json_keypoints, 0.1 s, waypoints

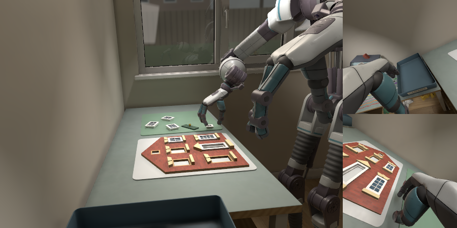R 455 -230 63, 1 0 -100, 96 -29 1, 47, tips 21 24 153, 30 91 155, 6 92 155. L 674 483 298, 2 0 -100, -100 0 -2, 119, tips 21 13 152, 30 -130 154, 6 -130 154. Base. Camera 977 780 418, -28 -92 -26, -95 30 -5
{"right": {"points": [454.0, -229.4, 183.4, 423.3, -219.9, 63.0, 487.0, -239.5, 63.7], "thumb": [21.3, 24.4, 153.3], "index": [30.0, 91.3, 154.8], "middle": [5.6, 91.6, 154.8]}, "left": {"points": [671.5, 483.8, 417.6, 604.6, 483.4, 296.1, 743.6, 483.5, 299.2], "thumb": [21.4, 13.5, 151.9], "index": [30.0, -129.6, 153.6], "middle": [5.8, -130.1, 154.5]}, "base": [0.0, 0.0, 0.000]}

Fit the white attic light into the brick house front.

{"right": {"points": [444.9, -257.7, 183.5, 417.1, -250.5, 62.3, 481.9, -266.2, 64.9], "thumb": [21.4, 24.5, 153.6], "index": [30.0, 91.4, 154.8]}, "left": {"points": [671.6, 482.9, 418.8, 604.8, 482.7, 297.2, 743.8, 482.8, 300.4]}, "base": [0.0, 0.4, 0.000]}
